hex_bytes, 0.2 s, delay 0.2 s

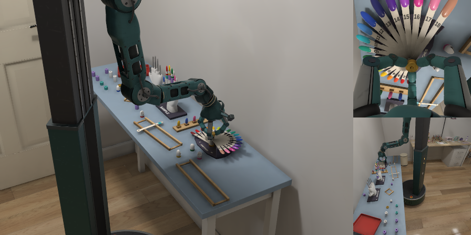R 135 1037 1625, 0 100 0, -96 0 -29, 22, tips 0 -20 137, 17 10 137, -16 9 137. Base. Camera 1870, 0 50 86, 100 1 0

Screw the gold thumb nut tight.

8027FA7F9800800800F7B800800800800800800800800800800800800
